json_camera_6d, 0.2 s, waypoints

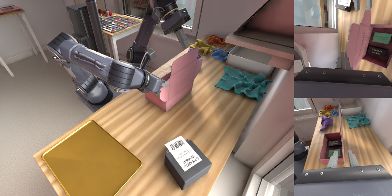R 60 -64 636, 60 1 80, 71 47 -53, 30. L 156 -217 651, 48 86 19, -52 11 85, 0. Base. Camera 606, -3 -73 -68
{"right": {"position": [0.060, -0.064, 0.636], "rotation": [0.380, -0.883, -0.277, 0.705, 0.470, -0.530], "gripper": 0.030}, "left": {"position": [0.156, -0.217, 0.651], "rotation": [-0.707, 0.499, -0.501, -0.524, 0.106, 0.845], "gripper": 0.000}, "base": [0.000, 0.000, 0.000]}

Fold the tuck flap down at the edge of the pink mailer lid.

{"right": {"position": [0.080, -0.063, 0.663], "rotation": [0.380, -0.882, -0.277, 0.705, 0.471, -0.530], "gripper": 0.030}, "left": {"position": [0.170, -0.197, 0.637], "rotation": [-0.707, 0.499, -0.501, -0.524, 0.106, 0.845], "gripper": 0.000}, "base": [0.000, 0.000, 0.000]}
